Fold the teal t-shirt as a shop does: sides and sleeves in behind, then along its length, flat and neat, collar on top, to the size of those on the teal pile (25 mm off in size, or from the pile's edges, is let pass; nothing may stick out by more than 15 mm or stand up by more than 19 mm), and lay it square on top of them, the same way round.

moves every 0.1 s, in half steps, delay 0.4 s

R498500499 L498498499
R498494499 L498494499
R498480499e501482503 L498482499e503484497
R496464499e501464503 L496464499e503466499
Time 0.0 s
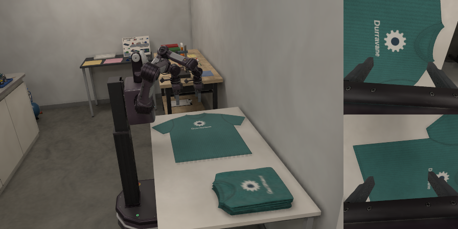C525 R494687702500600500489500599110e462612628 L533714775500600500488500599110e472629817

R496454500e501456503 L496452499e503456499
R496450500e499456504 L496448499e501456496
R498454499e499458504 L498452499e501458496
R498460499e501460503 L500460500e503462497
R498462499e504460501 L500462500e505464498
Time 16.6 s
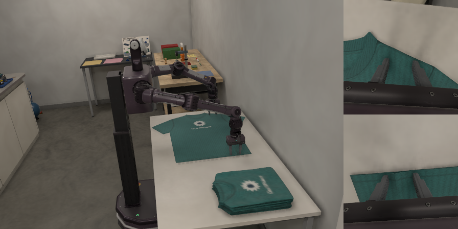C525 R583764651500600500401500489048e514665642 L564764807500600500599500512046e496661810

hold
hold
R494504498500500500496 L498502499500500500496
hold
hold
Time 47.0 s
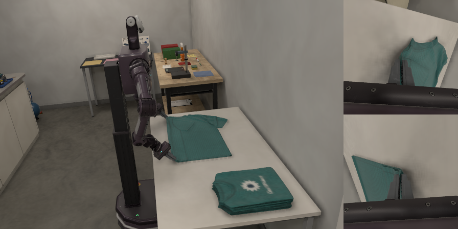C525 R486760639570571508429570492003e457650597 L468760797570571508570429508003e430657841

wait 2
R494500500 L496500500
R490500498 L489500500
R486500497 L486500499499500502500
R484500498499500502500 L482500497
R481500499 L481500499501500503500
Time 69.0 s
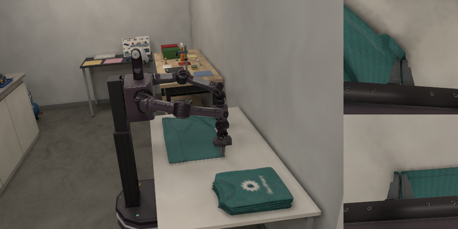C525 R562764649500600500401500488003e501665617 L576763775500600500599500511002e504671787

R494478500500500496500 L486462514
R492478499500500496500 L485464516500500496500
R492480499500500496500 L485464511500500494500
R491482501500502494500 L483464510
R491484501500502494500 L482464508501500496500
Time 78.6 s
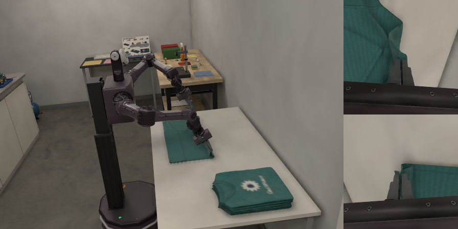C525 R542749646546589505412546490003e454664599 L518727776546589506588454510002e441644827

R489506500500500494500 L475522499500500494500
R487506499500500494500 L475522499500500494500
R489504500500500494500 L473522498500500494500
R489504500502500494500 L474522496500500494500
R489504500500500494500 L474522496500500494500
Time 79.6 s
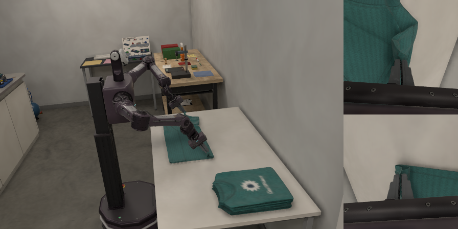C525 R537753645556583506418556490003e446667594 L504740774556583506582444510002e438651832

R489506500500500494500 L474522496500500494500e500522504
R489506500501500492500 L475522497500500494500
R491506501501500492500 L475524497502500494500e499528504
R491506501500500494500 L476524495500500494500e494536509
R489506500502500494500 L476524495500500494500e496530505
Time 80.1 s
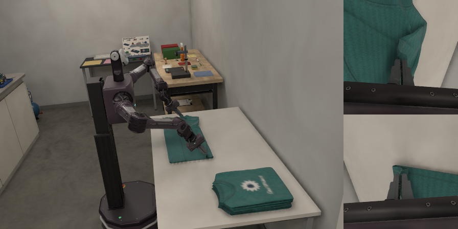C525 R535755645560580506421560491003e442669592 L498746773560580507579440510002e437657834

R489506500502500494500 L476522495500500494500e497524503
R489506500500500494500 L479520494500502494500e496518505
R491504501 L483518495e493518506
R491504501e502498501 L486514497501500498500e494522504
R493502502501500498500 L490510498e494518504
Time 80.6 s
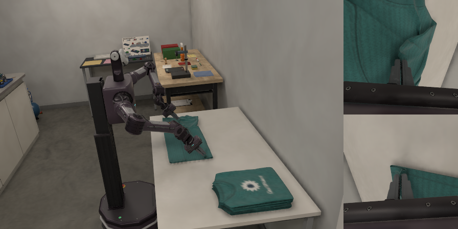C525 R533757645564576507424565492003e439671591 L492753772564576508576435509002e437664835

L492508499501500498500e497510503
hold
hold
L497498501
hold
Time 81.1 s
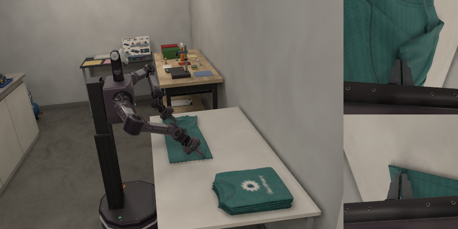C525 R531759645566575508426566492003e437671590 L488757770566575508574434509002e435669837

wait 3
L496498499
R497498501 L493498495499500502500
L488500493499500504500
L486500492500500506500
L486498492500500506500
R496498500 L488498493500500506500
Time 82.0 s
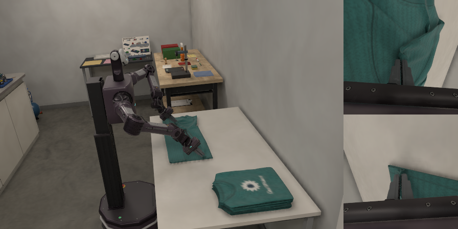C525 R531759645566575508426567492003e437671590 L488758770566574508574433508002e435670837

L488498491500500506500
L486498492500500506500
L486500492500500506500
L486500492500500506500
R497498501 L486498492500498506500
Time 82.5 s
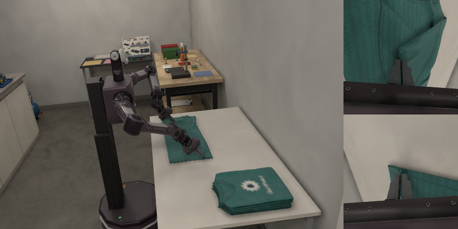C525 R531759645566575508426567492003e437671590 L485758768562578507577437509002e438671835

L486498492500500506500
L488498493500500504500
L490498494499500504500
R497498501 L491500496
L493498497499500502500
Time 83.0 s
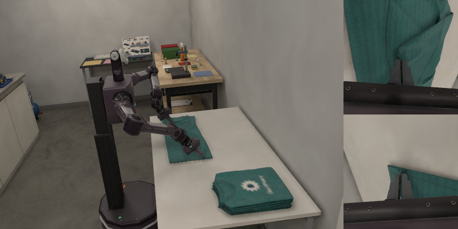C525 R530759645566575508426567492003e437671590 L481757765557582507581442509002e443672831

hold
hold
hold
R497498501
hold
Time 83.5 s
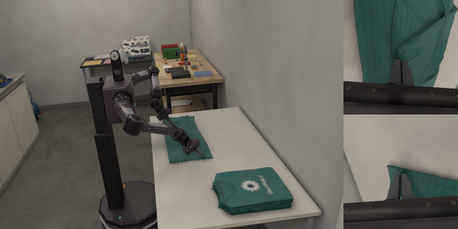C525 R530759645566575508426567492003e437671590 L479757764554584506583445510002e445672830

R497498501499500504500 L497500501501500503500
R496498500499500508500 L497500501500500506500
R496500500499500514500 L497500501498500510500
R494500500496500520500 L497500501497500512500
R493498502497500523500 L497500501497500512500
R494498500497500523500 L499500502497500512500
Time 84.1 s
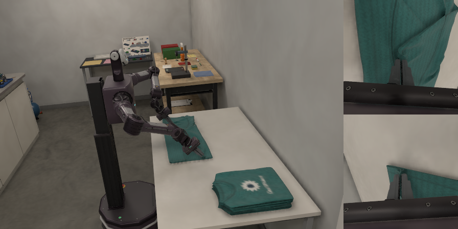C525 R530759645565576507424565491003e437671590 L479757764553585506584447509002e445672829

R494500500496500522500 L497500501499500513500
R493498502496500522500 L497500501499500513500
R491498501497500523500 L499498502497500512500
R492500499497500523500 L497498501497500512500
R494498500497500518500 L496500500498500510500
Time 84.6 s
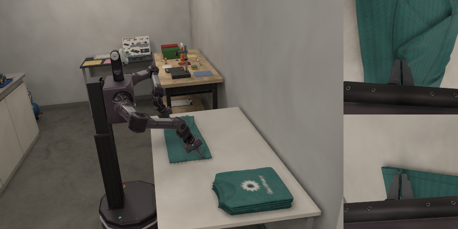C525 R529759645549587506413549490003e443669593 L479758764543590505589456511002e444670830

R496498500498500516500 L497500501499500508500
R496498500499500513500 L499500502500500506500
R496498500499500508500 L497500501500500504500
R496498500498500506500
hold
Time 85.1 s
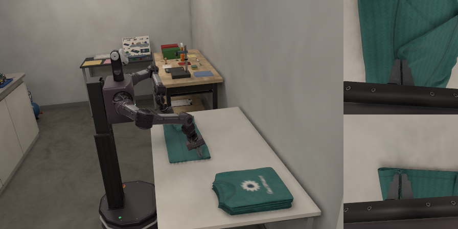C525 R527759645531595503406532489003e451667597 L479758764534594503593466511002e444669830

hold
hold
R497498501500500500527 L499498502500500500528
hold
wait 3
L498500499
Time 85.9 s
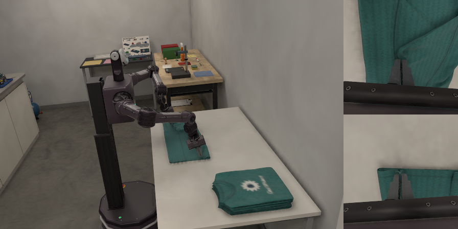C525 R527759645526597503404526489003e454666600 L479758764531595504594469511002e444669830

hold
hold
hold
hold
hold
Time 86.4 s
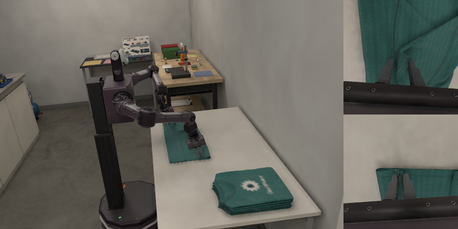C525 R527759645526597503404526489017e454666600 L479758764531595504594469511030e445669830

hold
L497498501
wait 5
L499500502
hold
hold
hold
R491498501 L492498499
R485500500 L486498499
R479498498 L481500499
R474498496 L477500499
R471498497 L473498498e504494500
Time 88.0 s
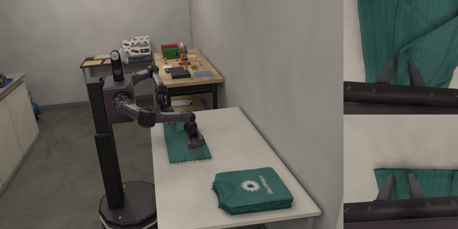C525 R527759645526597503404526489030e454666600 L479758764531595504594469511030e444669830

R470498499e486496492 L474498496
R472498500e486496492 L475500497e503494497
R475496499e485500490 L477498499e504486495
R479492498e488498493 L482492502499500502500e503482499
R486484499500500500500 L487486501e501480498
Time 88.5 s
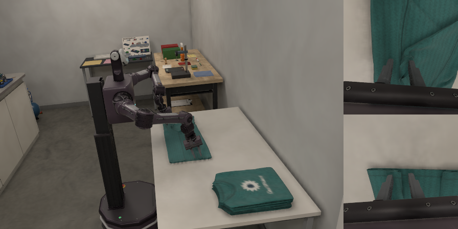C525 R522759644526597503404526489030e450666597 L475758764531595504594469511030e444669830

R491476501 L490480503499500502500e498476499
R494472500 L491476505501500503500e495472502
R496472500 L493476506500500504500e491474505
R497472501 L496476505e492476503
R497472501 L496476505499500502500e490480504
